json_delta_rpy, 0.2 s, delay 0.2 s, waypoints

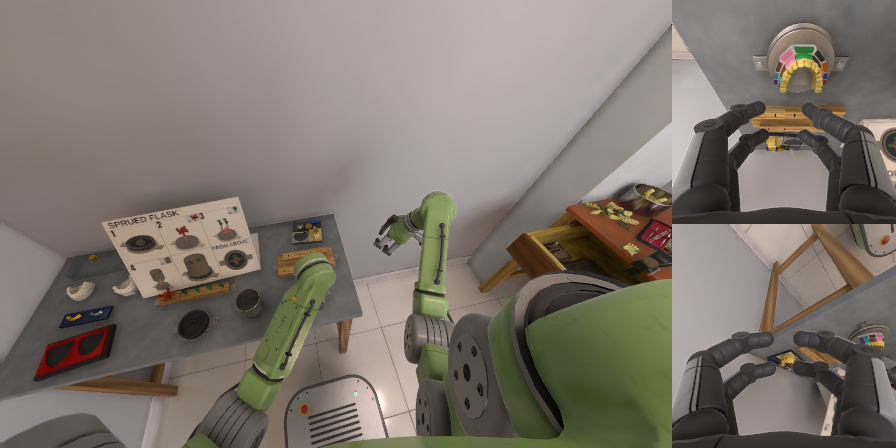R 510 -276 143, 32 32 -89, -76 65 -4, 19, tips 19 -17 130, 18 17 131, -18 17 131, -18 -17 131. L 453 -29 99, 44 -1 -90, 3 100 0, 40, tips 18 27 147, 18 -29 147, -18 -26 147, -18 26 147. Base. Camera 107 -19 776, 62 -15 -77, -23 -97 0

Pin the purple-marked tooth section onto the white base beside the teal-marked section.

{"right": {"position": {"x": -0.1, "y": 0.0, "z": -0.1}, "rotation": {"roll": 0.1, "pitch": -0.1, "yaw": -0.2}, "thumb": {"thumb_x": 0.0, "thumb_y": -0.5, "thumb_z": 0.0}, "index": {"index_x": 0.0, "index_y": 0.1, "index_z": 0.1}, "middle": {"middle_x": 0.0, "middle_y": -0.9, "middle_z": -0.8}, "ring": {"ring_x": 0.0, "ring_y": 0.7, "ring_z": -1.0}}, "left": {"position": {"x": -2.8, "y": 0.4, "z": 12.9}, "rotation": {"roll": 0.1, "pitch": 0.1, "yaw": 0.1}, "grip": 0.34, "thumb": {"thumb_x": 0.0, "thumb_y": 1.0, "thumb_z": 0.0}, "index": {"index_x": 0.0, "index_y": -0.5, "index_z": 0.0}, "middle": {"middle_x": 0.0, "middle_y": -3.2, "middle_z": -0.3}, "ring": {"ring_x": 0.0, "ring_y": 2.1, "ring_z": 0.0}}, "base": {"forward": 0.2, "left": -0.1, "turn_left": 0.0}}
